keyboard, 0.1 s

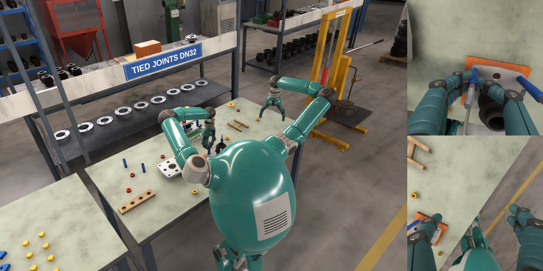R 380 890 1451, 0 100 0, 96 -1 -28, 121, tips 0 -70 145, 12 68 146, -12 68 147. L -15 1026 1352, -4 100 -7, 69 8 72, 4, tips 0 10 144, 12 -10 146, -12 -11 145. Base. Camera 1111, -3 57 82, 100 5 0

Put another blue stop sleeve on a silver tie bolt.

R> x1 L> x4 thumb 0 15 8 index 0 -12 6 middle 0 -12 5
